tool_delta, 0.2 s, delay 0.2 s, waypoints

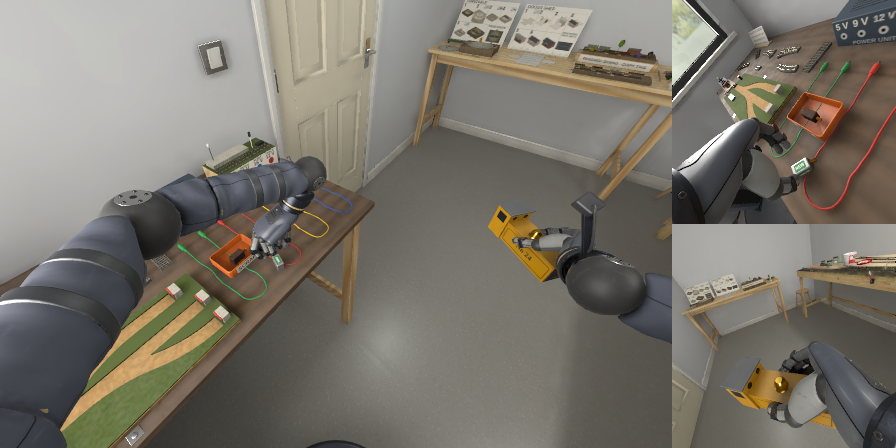R 398 421 371, -20 64 74, 97 0 26, 41, tips 15 14 124, 20 70 126, 4 70 125, -12 71 121, -28 76 109. L -153 540 442, 0 100 0, 86 0 50, 39, tips 15 -19 124, 24 -74 125, 6 -74 125, -10 -40 66, -21 -39 59. Base. Camera 613, 0 72 70, 100 0 0

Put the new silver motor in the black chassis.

R499499499500500500486t500522496i500489498m500493498r500497500l500500500 L500500520500500500494t500493499i500502500m500503499r500500499l501500498 B500500499
